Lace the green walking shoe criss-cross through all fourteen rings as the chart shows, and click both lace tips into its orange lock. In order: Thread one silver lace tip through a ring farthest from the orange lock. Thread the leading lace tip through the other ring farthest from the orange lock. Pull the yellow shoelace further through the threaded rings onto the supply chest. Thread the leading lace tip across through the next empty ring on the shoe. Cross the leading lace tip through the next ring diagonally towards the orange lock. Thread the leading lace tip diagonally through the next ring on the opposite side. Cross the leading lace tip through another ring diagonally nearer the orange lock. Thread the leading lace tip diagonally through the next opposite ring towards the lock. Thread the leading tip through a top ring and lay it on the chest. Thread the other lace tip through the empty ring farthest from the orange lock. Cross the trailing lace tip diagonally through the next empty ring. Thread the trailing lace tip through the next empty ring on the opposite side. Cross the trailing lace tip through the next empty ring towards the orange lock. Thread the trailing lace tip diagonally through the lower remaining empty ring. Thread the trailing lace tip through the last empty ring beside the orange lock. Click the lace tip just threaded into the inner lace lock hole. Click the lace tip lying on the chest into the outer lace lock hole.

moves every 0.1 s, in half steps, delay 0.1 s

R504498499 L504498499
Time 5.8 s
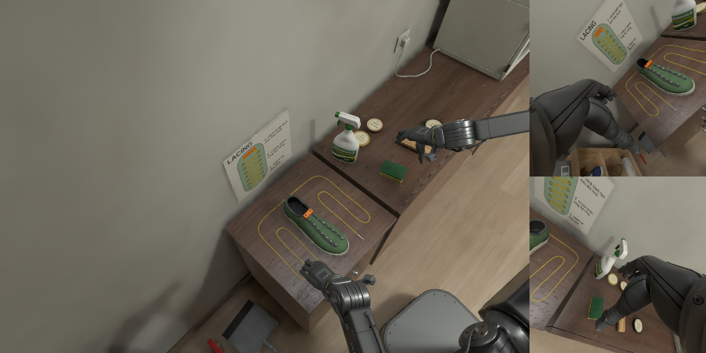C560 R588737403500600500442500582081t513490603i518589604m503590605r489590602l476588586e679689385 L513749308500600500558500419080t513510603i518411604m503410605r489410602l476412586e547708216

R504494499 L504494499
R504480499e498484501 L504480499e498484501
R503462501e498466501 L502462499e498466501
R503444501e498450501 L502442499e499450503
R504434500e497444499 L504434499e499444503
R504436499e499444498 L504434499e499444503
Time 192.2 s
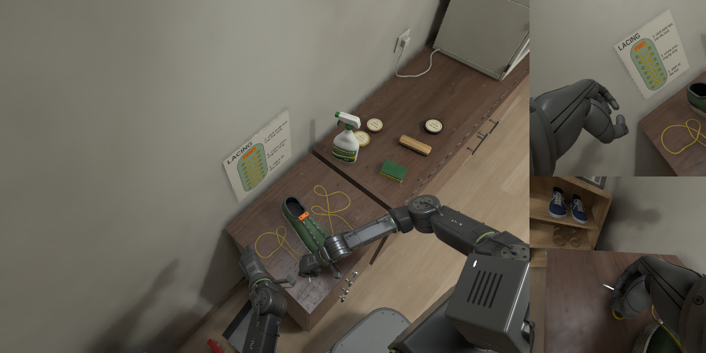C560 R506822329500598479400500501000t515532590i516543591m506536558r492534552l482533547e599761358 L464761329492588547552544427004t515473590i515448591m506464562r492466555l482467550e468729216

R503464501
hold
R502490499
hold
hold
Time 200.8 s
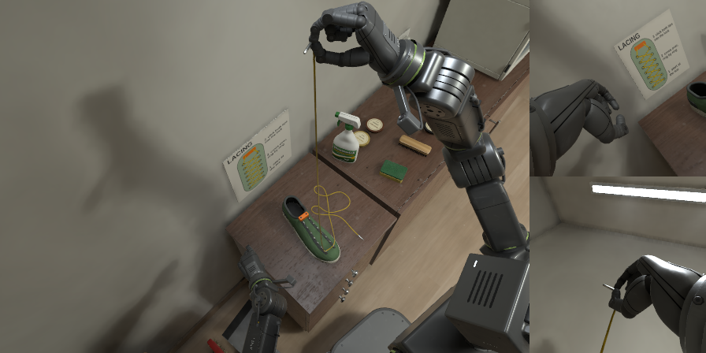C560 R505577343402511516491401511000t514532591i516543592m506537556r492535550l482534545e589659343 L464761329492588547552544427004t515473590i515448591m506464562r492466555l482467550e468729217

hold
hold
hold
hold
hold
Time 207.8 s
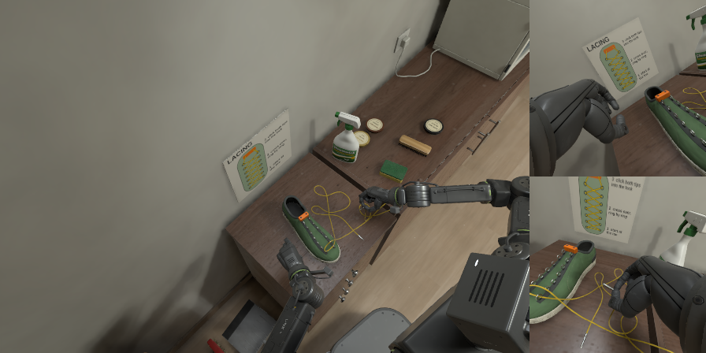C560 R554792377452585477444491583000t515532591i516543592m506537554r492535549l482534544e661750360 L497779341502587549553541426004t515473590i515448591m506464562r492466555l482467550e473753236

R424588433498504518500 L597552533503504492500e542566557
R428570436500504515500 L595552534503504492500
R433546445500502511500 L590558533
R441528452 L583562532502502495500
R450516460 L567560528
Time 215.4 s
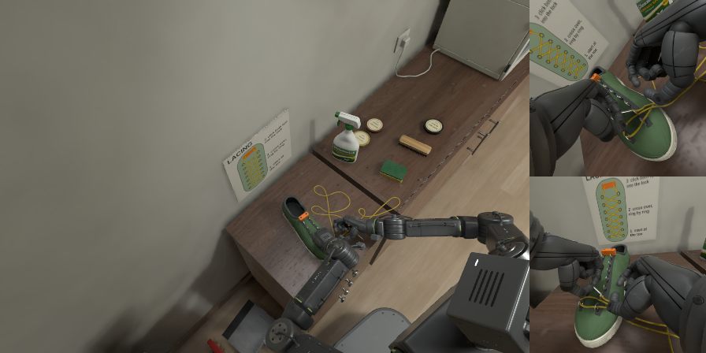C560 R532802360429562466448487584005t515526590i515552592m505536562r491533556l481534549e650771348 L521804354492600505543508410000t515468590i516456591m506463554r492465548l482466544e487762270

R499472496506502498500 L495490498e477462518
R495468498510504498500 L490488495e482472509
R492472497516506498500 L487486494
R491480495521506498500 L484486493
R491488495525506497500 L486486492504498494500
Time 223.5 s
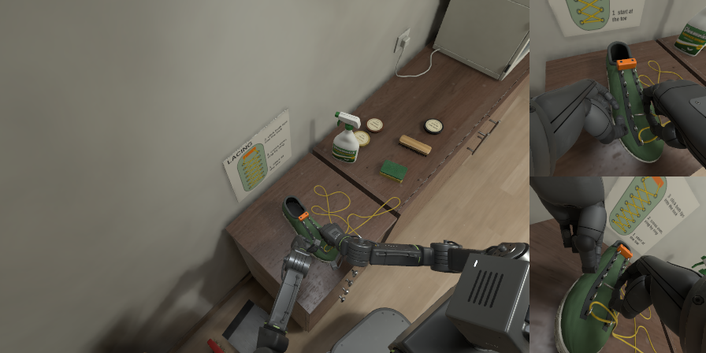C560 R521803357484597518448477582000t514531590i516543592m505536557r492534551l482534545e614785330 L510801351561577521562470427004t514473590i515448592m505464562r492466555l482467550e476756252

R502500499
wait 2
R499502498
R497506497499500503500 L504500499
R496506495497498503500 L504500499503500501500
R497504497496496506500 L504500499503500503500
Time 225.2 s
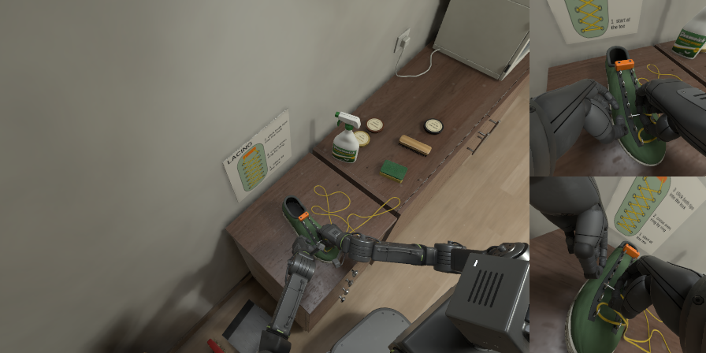C560 R519805356474596507445479581000t514531590i516543592m505536557r492534551l482534545e617786330 L511802351556579526563480425004t514473590i515448592m505464562r492466555l482467550e477758250

R497500499493494509500 L504500499507500506500
R499500496493494509500 L504500499507502506500
R499500496493496509500 L504500499506502504500
R499500496492496507500 L504500499506500504500
R499500498492496507500 L504500499506500504500
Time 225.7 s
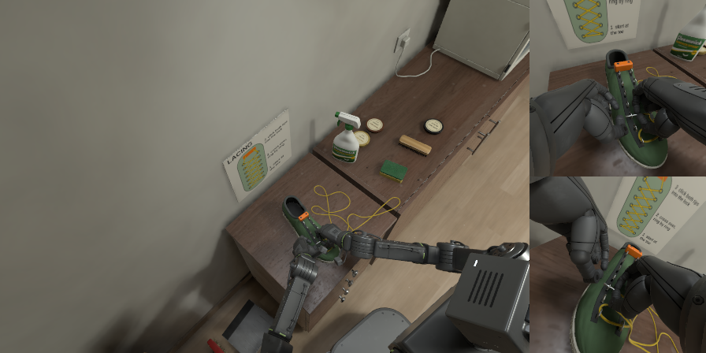C560 R518806356468595501443480580000t514531590i516543592m505536557r492534551l482534545e619786331 L511802351553579529563486424004t514473590i515448592m505464562r492466555l482467550e478759248

R499500498494496507500 L504500499506500504500e499500498
R497500499495494509500
R497500497495496509500 L504500499503500503500
R499500498496496506500
hold
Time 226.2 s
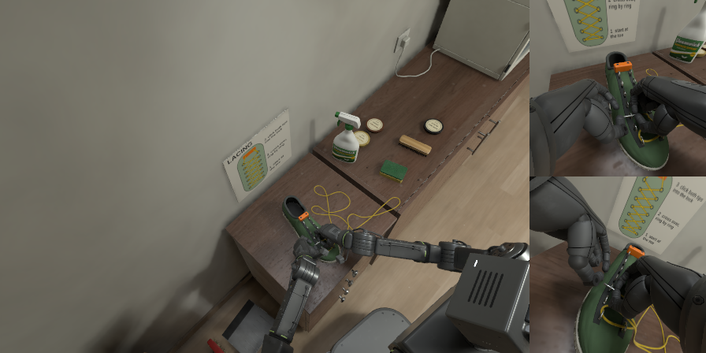C560 R517806355463593496442480579000t514531590i516543592m505536557r492534551l482534545e621786331 L511802351551579532564490424004t514473590i515448592m505464562r492466555l482467550e478760247

hold
hold
hold
Ri501497498 L507506502
Rr500501499 L512514504500502500500
L516522507
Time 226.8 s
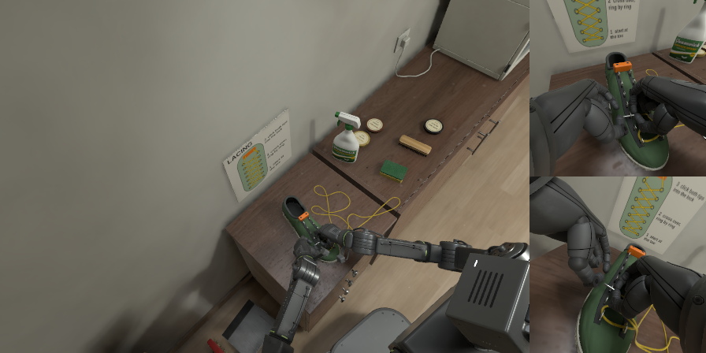C560 R517806355462592495441481579000t515531590i516543592m505536557r492534551l482534545e621786331 L512803351551579533564490423004t514473590i515448592m505464562r492466555l482467550e478761248

L516522509
L513516506
hold
hold
Lt501498500i500503500
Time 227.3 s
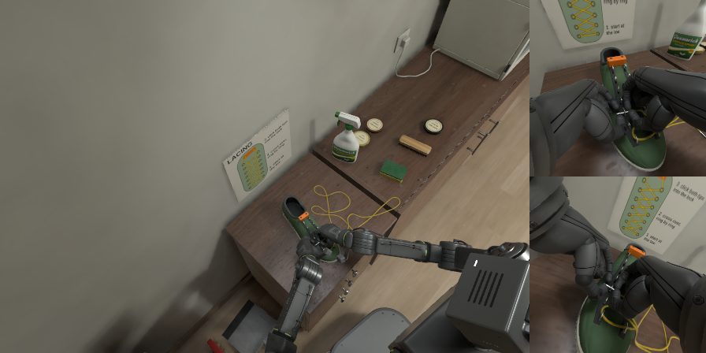C560 R517806355462592495441481579000t515531590i517543592m505536557r492535550l482534545e621786331 L514806352552579532563490423004t514473590i515448592m505464562r492466555l482467550e480762249

Lt500495500i500505500
Li500505500
Li501505500
Lt501497500i501505499
Li501505499
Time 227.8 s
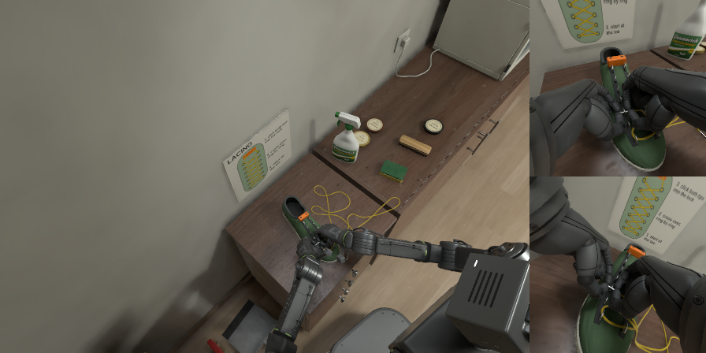C560 R517806355462592495441481579000t515531590i517543592m505536557r492535550l482534545e621786331 L514807352552579532563490423000t514469591i516454592m505464562r492466555l482467550e480762249

Ri500498499r500500501l500500501 Lt501501499i500501499
Rt500501499i499500499m500500501 Lt500498498i500503498m500500499r500500499l500500499
Rt500498500i499505500m500500504r500500503l501499502 Lt500497498m500500497r500500497l500500498
Rt500496500i499508500m500500505l500500502 Lt500496498i501504498
Rt500495500r500500503l500500502 Lm500500497l501500498
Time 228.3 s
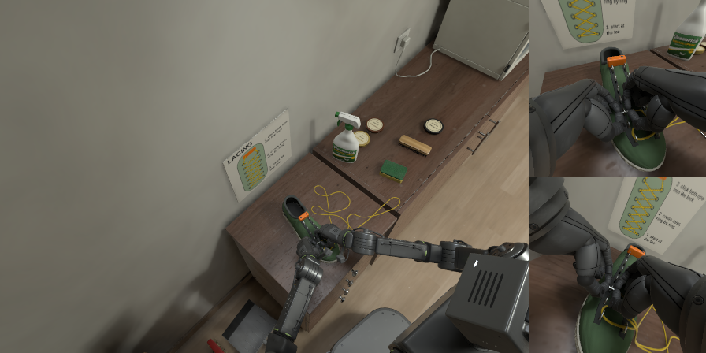C560 R517806355462592495441480579000t514530590i516547591m505536560r492535553l482534547e621786331 L514806352552579532563490423000t515468590i516456591m505464560r492466553l482467548e480762249

Rt500497500i499505500l500500501 Lm500500497r500500498l501500498
Rr500500503l500500501 Lt500497499i500503499r500500498
Rr500499503 Lt500499499i500502499m500500498l500500498
R502498499l500500501 Lm500499499r499499499l500499499
R506488500501500502500r500499502l501499501 L500498500497506503500
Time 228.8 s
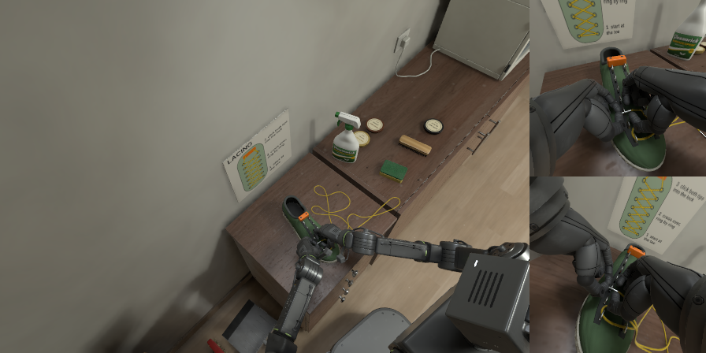C560 R517806355462592495441481579005t514527590i515552591m505536562r492534556l482534549e621786331 L514806352552579532563490423000t515468590i516456592m505464556r492466551l483467546e480762249

R511476500503500503500 L497498499496512506500t500498500m500500501l500499500
R514472503507500506500r500500499 L494496500491520510500
R516474502512500508500 L494496500488526513500
R514480503514500509500e523500499 L492494501487530516500
R513482501515500511500e525500497 L492494501486532518500
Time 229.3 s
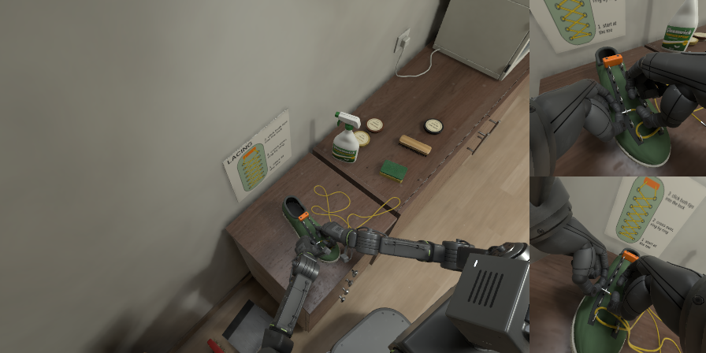C560 R518802356459591499442475578005t514527590i515552591m505536562r492533556l482533550e623786331 L513806352550584523555490417000t514468590i516456592m505464557r491465550l482466546e478759252

R513484501515500511500e523500498 L492494501485532517500
R511486500513500512500 L493494503485530517500
R509490501509500507500 L490492502488526513500
L487492501491520510500
L489494500
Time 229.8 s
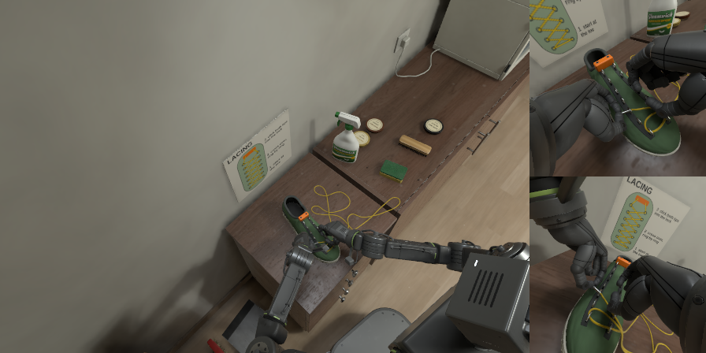C560 R520799357453588507444465575005t514527590i515552591m505536562r492533556l482533550e628786330 L510806352543590504537486408000t514468590i516456592m505464557r491465550l482466546e474752258

hold
hold
hold
hold
R502488499 L496500500
R502480499501500502500 L491502499501500502500
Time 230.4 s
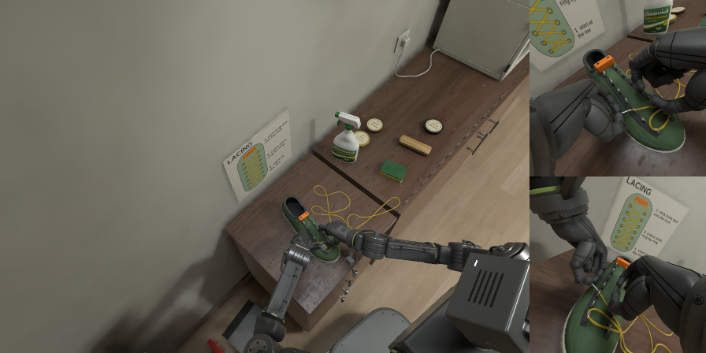C560 R520799357453588507444464575005t514527590i515552591m505536562r492533556l482533550e628786330 L509805352542591502535486407000t514468590i516456592m505464557r491465550l482466546e474751259

R498474501500500506500 L484500498
R496476501499500513500 L483498496503500501500
R493484503497498520500 L484494493503496503500
R491496504497498525500 L486490491506488504500
R489504504498498527500 L489486487510480509500
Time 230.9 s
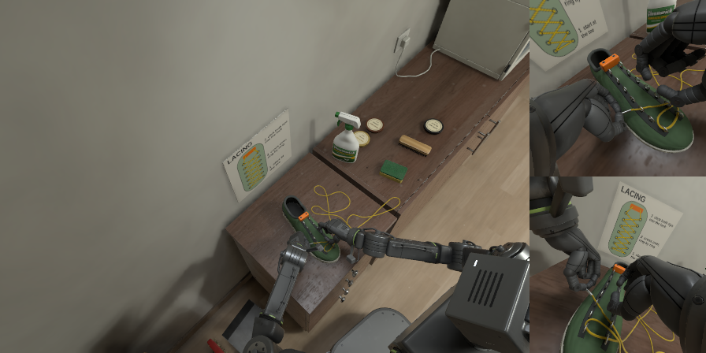C560 R519795357445583506447460575005t514527590i515552591m505536562r492533556l482533550e629786330 L506805352540591504537488408000t514468590i516456592m505464557r491465550l482466546e473750257

R489508504498498527500 L492482486513472512500
R487508505498498527500 L496480484514468514500e502514473
R489510504497498525500 L497480486514466514500
R491508504496498523500 L497480488513470512500
R494506502498498518500 L498484490513476510500t500497499i500503499
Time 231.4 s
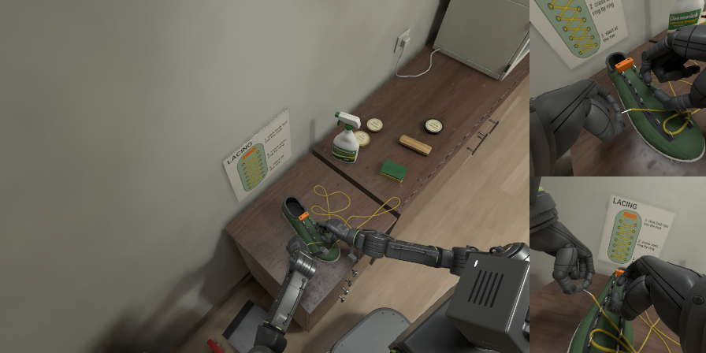C560 R515796358431573504454453575005t514527590i515552591m505536562r492533556l482533550e630788326 L504802349530593520556500417000t514468590i516456592m505464557r491465550l482466546e474753252

L500490494509484507500t500497498m500500499
R500500500
Lt500498499
L502498499
Lm500500501
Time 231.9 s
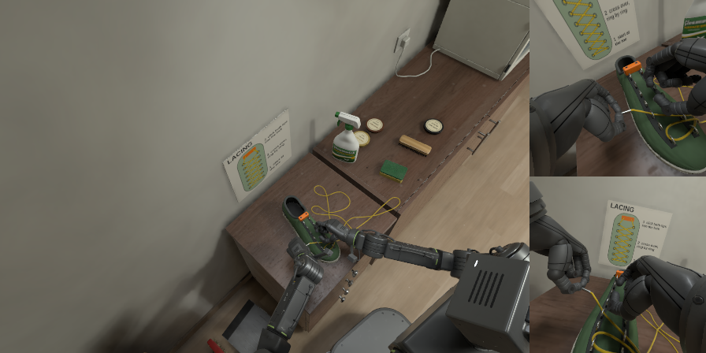C560 R515797359428569503456451575005t514527590i515552591m505536562r492533556l482533550e630788324 L503800349526593525561505421000t514468590i516456592m505464556r491465550l482466546e475755250

hold
R496500491
R485502478
R474506465500498500500
R462510459
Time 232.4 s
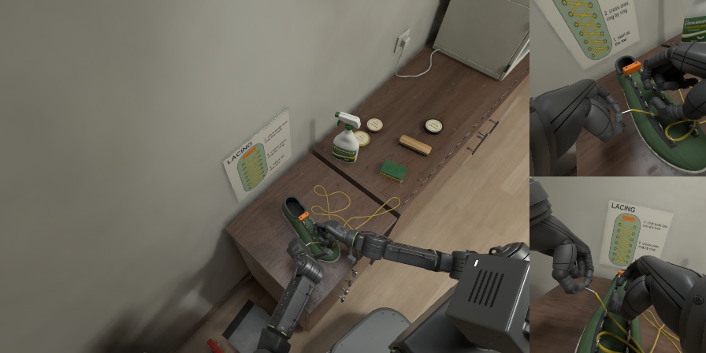C560 R513797356428569503455451575005t514527590i515552591m505536562r492533556l482533550e628789322 L503800349526593525561505421000t514468590i516456592m505464557r491465550l482466546e475755250

R462514463
R465518475
R475516486
R487510494
hold
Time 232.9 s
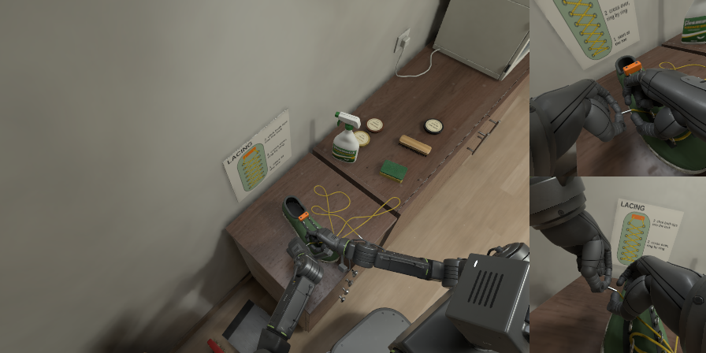C560 R506800352428569502455451574005t514527590i515552591m505536562r492533556l482533550e622790317 L503800349526593525561505421000t514468590i516456592m505464557r491465550l482466546e475755250

hold
R502500499t500504500i500495500
hold
hold
Rt500503500i501495500
Ri501495500
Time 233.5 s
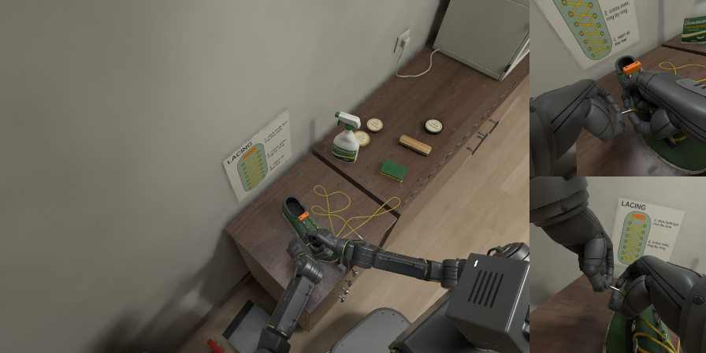C560 R506801351428569502455451574000t514531590i515548592m505536562r492533556l482533550e621790317 L503800349526593525561505421000t514468590i516456592m505464557r491465550l482466546e475755250

Rt500503501i501495500
Rt500503500i500499500
Rt500502499i500497498r500500499
Rt501504497i501495497m500500498r500500497l500500498
Rm500500497
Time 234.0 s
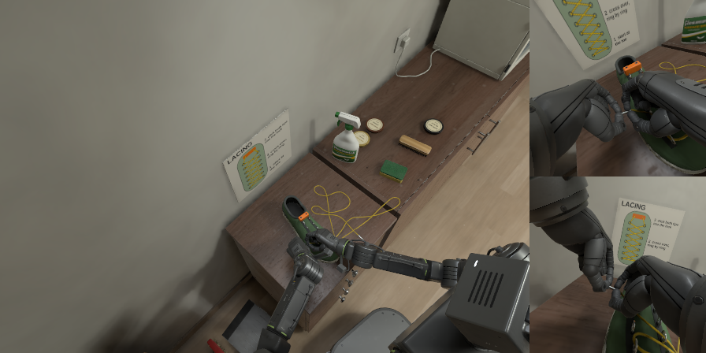C560 R506801351428569502455451574000t514532591i516545592m505536562r492533556l482533550e621790317 L503800349526593525561505421000t514468590i516456592m505464557r491465550l482466546e475755250

Lt500499499i500501499
Rm500500497r500500498l500500498 Lt500499500i500499500
Rt500503499m500500497r500500498 Lt500501500
Rt500502499i500496498r500500498 Lt500502500i500498500
Rr500501499l500501499 Lt500503500i499497500
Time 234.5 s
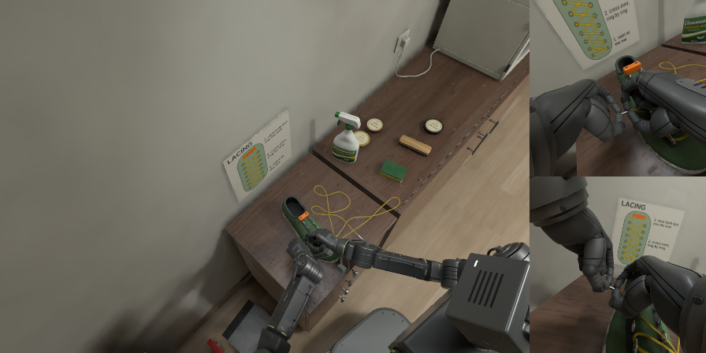C560 R506801352428569502455451574000t515533590i517544592m505536557r492533552l482533546e621790317 L503800349526593525561505421000t514469591i516456592m505464557r491465550l482466546e475755250

Lt500503500i499497500
Lt500505500i499493500m500500502r500500502l500500501
Lt500503500i499495500l500501502
Lt501501500m500499503l500501503
Li500499500m500500502r500500502
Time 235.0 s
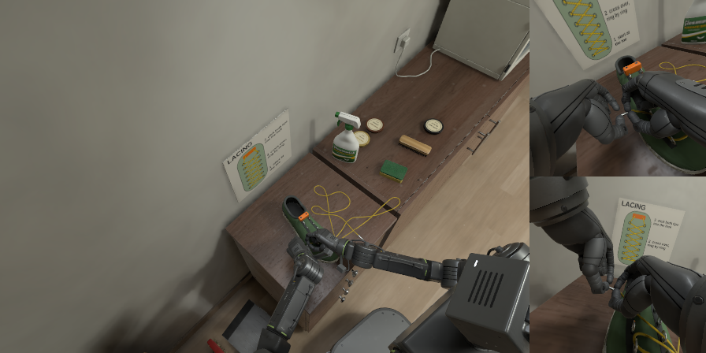C560 R506801351428569502455451574000t515532590i516543592m505536557r492534551l482534546e621790317 L503800349526593525561505421005t514474591i515449592m505464559r491465552l482467547e475755250

Lm500500502l500501502
Lm500500502r500500502l500500501
Ll501500501
hold
Lm500500501r500500501
hold
L501498497r500501501
L494488490
R502496499501498502500 L486476482504502499500
R505480502502496506500 L491468478510506498500
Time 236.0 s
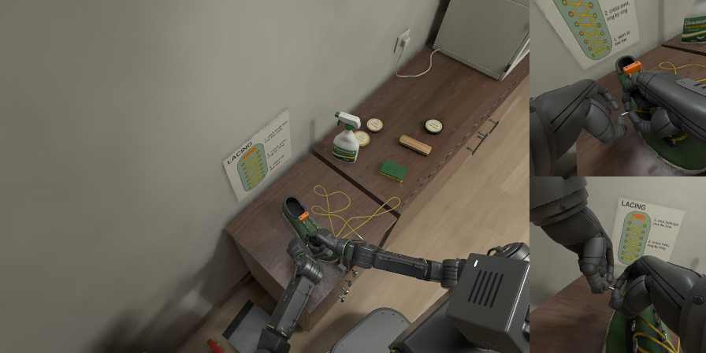C560 R506801352428569502455451574000t515532590i516543592m505536557r492534551l482534546e621790317 L503800348526593525561505421005t515473591i515448592m505463562r492466556l482467550e474754249

R507460506506494510500e515494526 L499468477518512497500
R510434509509490518500 L506472478522514496500
R511414511513486523500 L511474479525514497500
R510396509517486526500 L514474480526514494500
R507384508519486527500 L514474480526516496500
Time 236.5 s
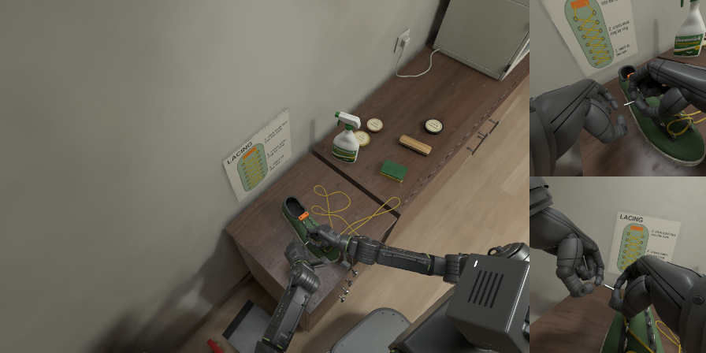C560 R507790353422562502456442569000t515532590i516543592m505536557r492534551l482534546e625788324 L503794344530589535555514418005t515473591i515448592m505463562r492466556l482467550e472752239

R503372507523488525500 L512474480526516494500
R500364504525488525500t500503498r500501499 L512476480525516497500
R498358505526490522500e487474565 L512478482522514496500
R497356503526490522500t500503499e482470569 L511480485520512496500
R499356503526490522500e478466569
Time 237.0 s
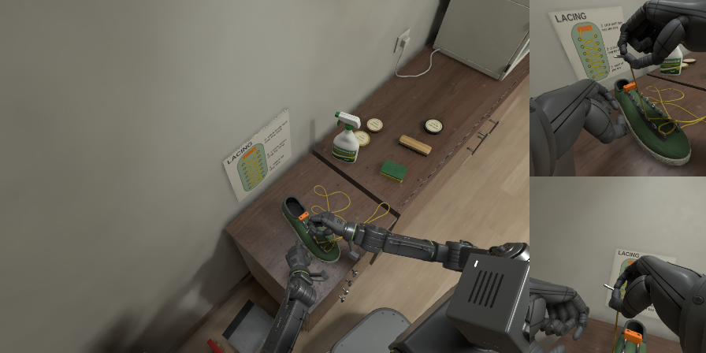C560 R506763354413548504461425554000t514532590i516543592m505536557r492535550l482534546e624784335 L505789341537581546547526416005t515473591i515448592m505463562r492466556l482467550e472750231

R499358503527490524500e473462569
R499358503527490524500
R497358503527490524500
R497356503528490521500
R497358503526490522500
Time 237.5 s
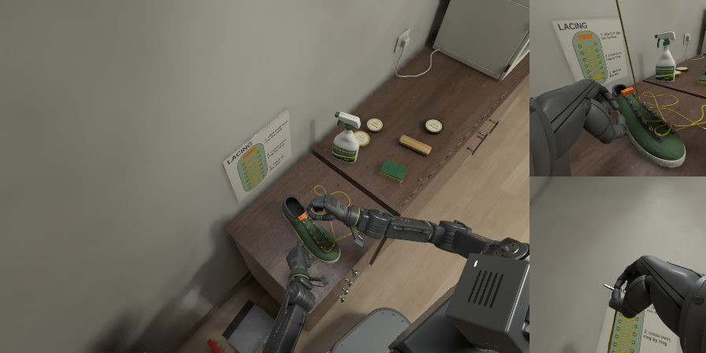C560 R505734355406534505471412537000t514532591i516543592m505536557r492535550l482534546e618775349 L505788340539579548545529416005t515473591i515448592m505463562r492466556l482467550e472751230

R499356503525492520500
R498356501523492519500
R499356498519494516500
R499356498513494512500e458406564
R499356496510496509500e459396561
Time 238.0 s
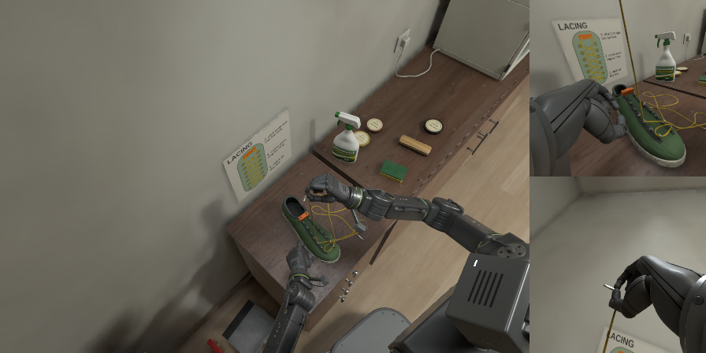C560 R504708356403522504479404521000t514532591i516543592m505536557r492535550l482534546e612764360 L505788340539579548545529416005t515473591i515448592m505463562r492466556l482467550e472751230

R499354496
R499354492
R499354492500500500500
R498354490497500499500
R498354490t501504498i501496497
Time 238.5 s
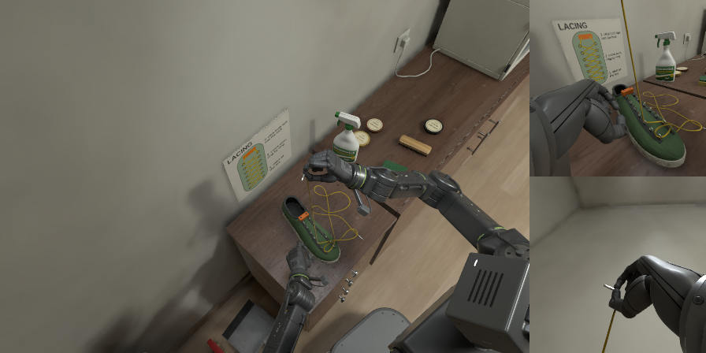C560 R503676355402519503482403517000t514532591i516543592m505536557r492535550l482534546e602737372 L505788340539579548545529416005t515473591i515448592m505463562r492466556l482467550e472750230

R500354489497502497500m500501499e465368514
R500354489t501505498i501495497r499500499l500500499e473366508
R500354489i500495497m500501498r499500498
R500354489497500499500
R501358491497500499500l500501499
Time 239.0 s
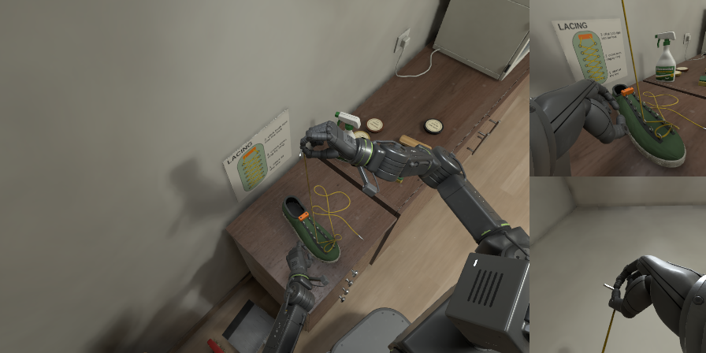C560 R501647353402521504480404519000t514532591i516544592m505537555r491535549l482534545e596710374 L505788340539579548545529416005t515473591i515448592m505463562r492466556l482467550e472751230

R502366493497502499500
R502378493497502499500
R502390493
R500402494e491416467
R500410496
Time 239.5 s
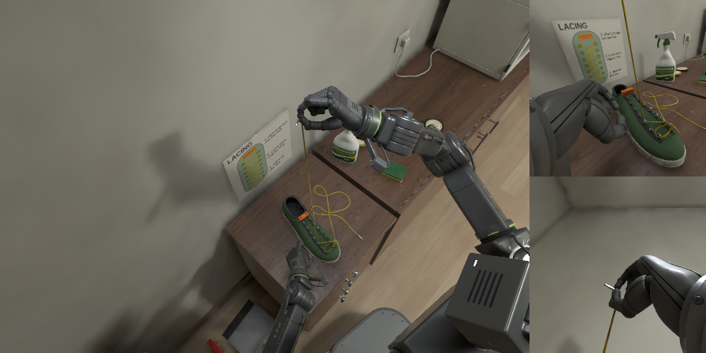C560 R501622352403522504479404521000t514532591i516544592m505538554r491535549l482535544e593689368 L505788340539579548545529416005t515473591i515448592m505463562r492466556l482467550e472751230

R500416496497502499500
R503420497
R502428495
R503438497
R503458497
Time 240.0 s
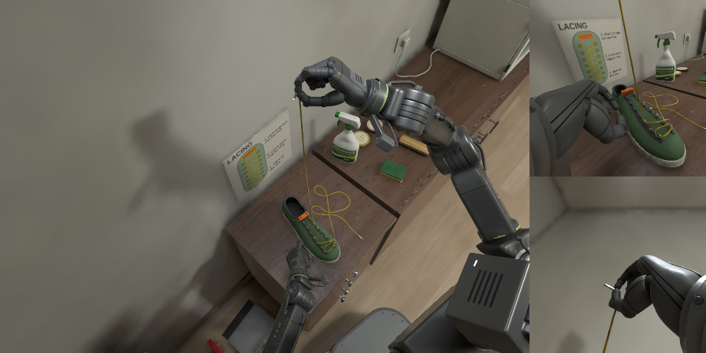C560 R500606351403523504478405522000t514532591i516544592m505538554r491535549l482535544e591676360 L505788340539579548545529416005t515473591i515448592m505463562r492466556l482467550e472750230

hold
Rt501503498i501496498
Ri501497498m500500501r500500501l501499501
Rm500499502
Rr500500502
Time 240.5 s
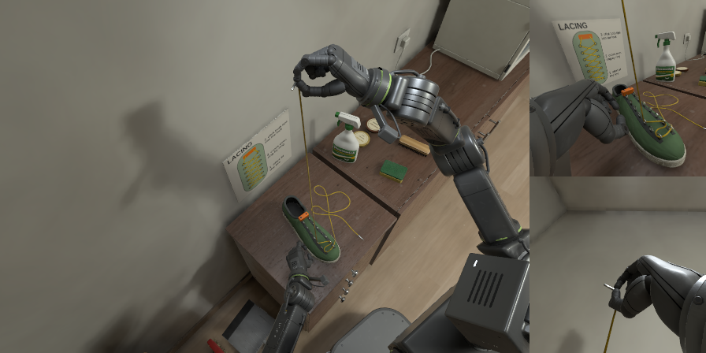C560 R500602351403523504478405522000t515532591i516543592m505537555r491535549l482534544e591674359 L505788340539579548545529416005t515473591i515448592m505463562r492466556l482467550e472750230

Rt500503499l500500501
hold
R506498500
hold
hold
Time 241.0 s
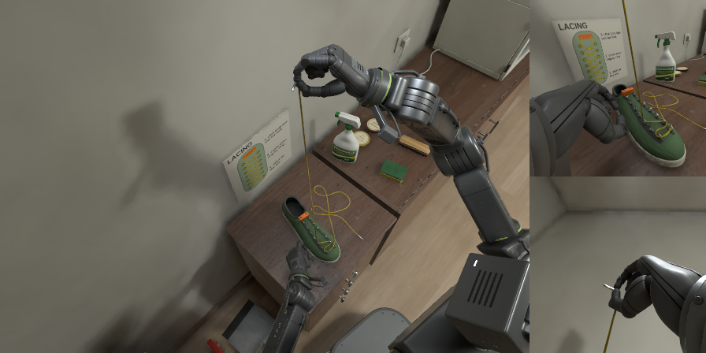C560 R500602351403523504478405522000t514532591i516543592m505537556r491535551l482534546e591674359 L505788340539579548545529416005t515473591i515448592m505463562r492466556l482467550e472750230

hold
hold
hold
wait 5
R523502510
R546504523
